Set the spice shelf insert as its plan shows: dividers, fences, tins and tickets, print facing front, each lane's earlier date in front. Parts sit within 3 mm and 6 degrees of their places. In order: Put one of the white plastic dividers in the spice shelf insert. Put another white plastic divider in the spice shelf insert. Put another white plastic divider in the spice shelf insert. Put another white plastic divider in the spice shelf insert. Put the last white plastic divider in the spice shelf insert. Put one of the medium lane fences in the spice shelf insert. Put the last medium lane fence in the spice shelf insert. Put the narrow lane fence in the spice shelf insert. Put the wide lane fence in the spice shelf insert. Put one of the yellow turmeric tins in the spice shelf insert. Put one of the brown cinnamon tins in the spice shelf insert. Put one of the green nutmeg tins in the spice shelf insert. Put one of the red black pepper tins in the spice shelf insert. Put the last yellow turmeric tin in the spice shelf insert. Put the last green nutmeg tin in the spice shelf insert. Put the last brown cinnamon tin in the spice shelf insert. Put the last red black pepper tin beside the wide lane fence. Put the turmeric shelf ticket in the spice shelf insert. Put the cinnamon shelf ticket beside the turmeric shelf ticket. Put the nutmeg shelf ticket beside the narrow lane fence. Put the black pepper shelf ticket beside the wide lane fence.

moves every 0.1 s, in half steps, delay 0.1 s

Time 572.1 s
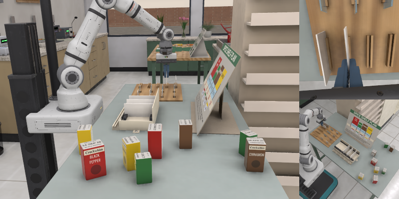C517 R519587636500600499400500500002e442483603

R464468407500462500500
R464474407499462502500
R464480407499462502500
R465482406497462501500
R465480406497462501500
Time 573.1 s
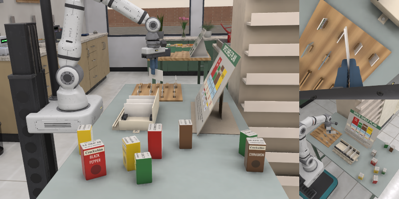C517 R499574583500600500427501432002e416474586

R467482407499460502500
R465482406499462502500
R466484404497462501500
R468490405497462501500
R469496406497462501500
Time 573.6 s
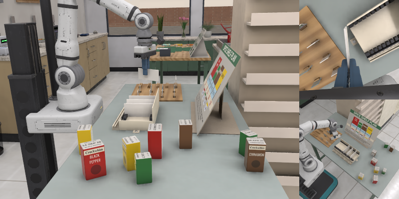C517 R490570558500600500456501410002e409473584

R472506406497462501500
R474520410499464502500
R480534419499468502500
R490550437497476501500
R498560457498482499500
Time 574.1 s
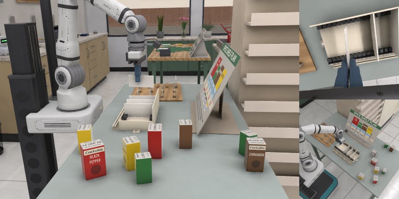C517 R484575538500600501483500401002e413474579

R503552478
R504536491
R502516497
R501506498
hold
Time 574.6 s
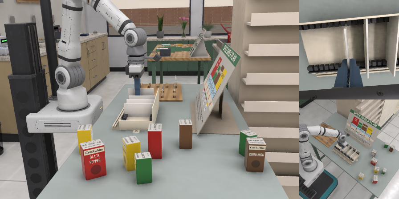C517 R484585534500600500489500401002e418475576

hold
R504502501
R512504501
R513508499
R510510500500498500500
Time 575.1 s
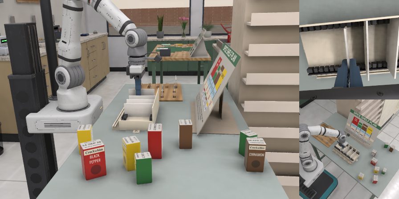C517 R486586534500600500489500401002e420476575

R504514501
R502516501
R500516500
R500512500
R500508500
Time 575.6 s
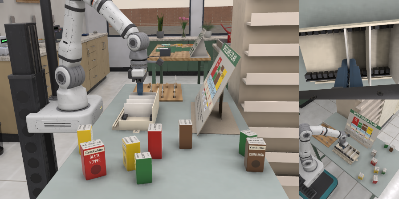C517 R487590534500600500490500401002e423476573

hold
hold
R500502500500500500511
hold
hold
hold
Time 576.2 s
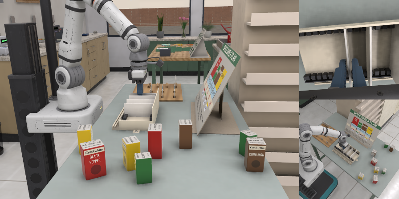C517 R487590534500600500490500401013e423476573

R500494500
R500484500
R501466503500502500500
R503446509500504500500
R513448531500512500505
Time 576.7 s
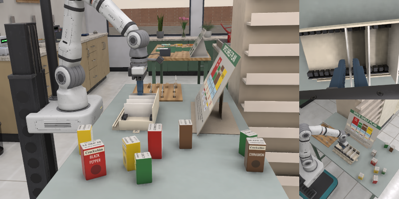C517 R487581535500600500487500401013e419475576

R526472561500526500500
R537492584500534500500
R540500590500536500500
R538504589502536501500
R539506588503538499500
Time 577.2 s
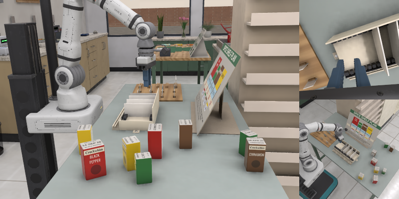C517 R497580557499600499457499410018e419475581

R539506588501538498500
R538506589501536498500
R538506589502536501500
R538504589502538501500
R538506589501538498500
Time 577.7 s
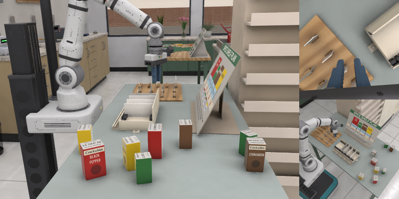C517 R508581581499600499428499430018e426476585

R538506589501536498500
R538506589501536498500
R541506589501536498500
R538504589501536498500
R538504589502538501500
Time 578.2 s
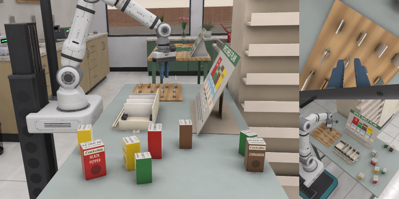C517 R518582605500600499409499458018e436479592

R538506589502538501500
R539506588501536498500
R539504588501536498500
R538504589501536498500
R536508583501534498500
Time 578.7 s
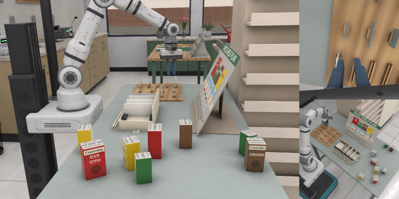C517 R528584627500600499401499488018e447486602

R531512575501530498500
R525514556503524499500
R515516535502514501500
R507512515500506500500
R501506506
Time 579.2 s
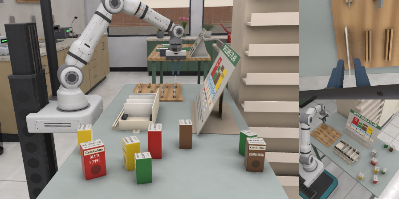C517 R534587640499600499400499507018e454491609

hold
hold
hold
R501504498
R501510498
R501522498
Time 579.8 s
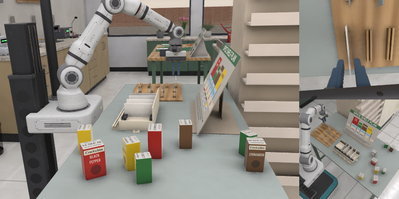C517 R534589640500600499400500507018e455492609

R500530500
R498534499500502500500
R498534499
R500524500
R500514500
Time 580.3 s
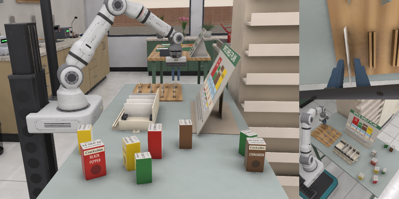C517 R534597640500600499400500508018e458494610

R500506500
hold
hold
R498498499500500500482
hold
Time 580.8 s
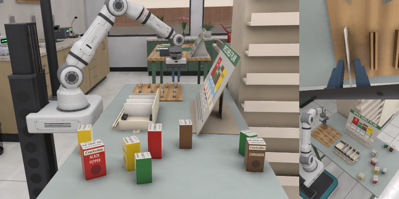C517 R534598640500600499400500508017e458494610

R500500500
hold
R500498500
R500488500
R498474499500498500500
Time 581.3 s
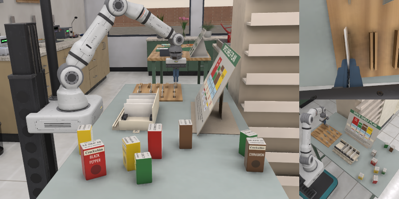C517 R534597639499600499400500508002e458494610

R493454488501494498500
R485440473500486500500
R472442449500476500500
R461456430500468500500
R455468423499464502500
